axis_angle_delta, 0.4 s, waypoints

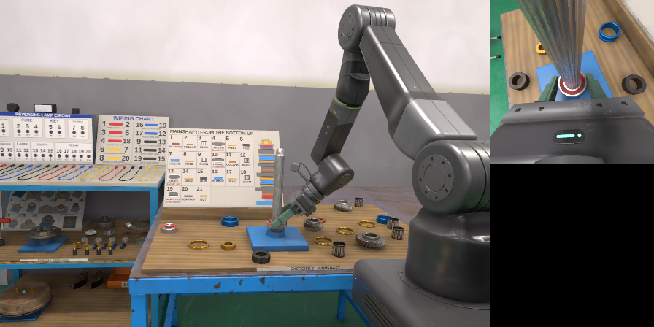R 533 208 76, 18 70 -69, 97 -25 0, 54. Base. Camera -460 409 403, 98 -10 -16, -10 -99 3

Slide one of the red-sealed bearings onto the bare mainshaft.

position: 0.0 0.0 -0.1; rotation: 0.62 0.76 0.18 0.1; gripper: 6.9
base: 0.0 0.0 0.0
